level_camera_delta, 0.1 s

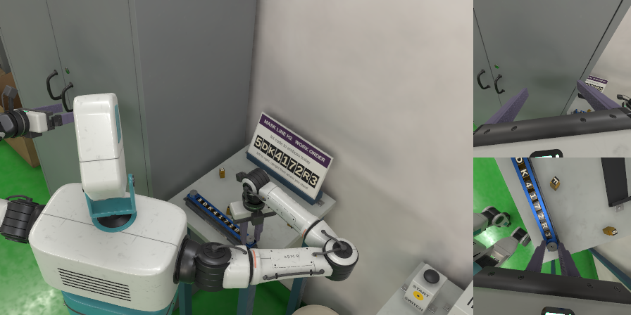R 108 1340 960, 1 100 0, 95 -1 30, 32. L -404 1001 1134, 57 37 73, 82 -34 -47, 128. Base. Camera 1405, 4 72 70, 100 -5 0

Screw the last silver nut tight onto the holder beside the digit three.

R500500500500500500500 L500500500 B500500500
